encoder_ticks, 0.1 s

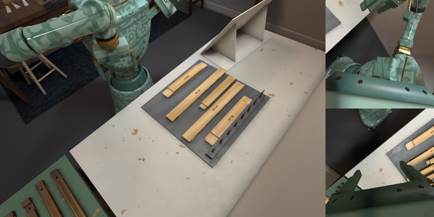R joints 140 55 -102 121 -103 117 -130, 423 -236 230, 1 0 -100, 42 91 0, 110. L joints 135 41 -100 123 -31 49 -11, 337 -17 300, -34 -79 -51, -65 -19 74, 0. Torso joints 208. Base. Camera 908 -445 688, -44 36 -82, 71 70 -7
3643,2678,892,3422,871,3383,571,110,3588,2517,908,3452,1691,2604,1924,0,208,0,0,2048

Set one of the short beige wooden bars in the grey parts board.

3644,2678,892,3423,871,3384,571,110,3594,2508,898,3470,1474,2753,1808,1,208,0,0,2048
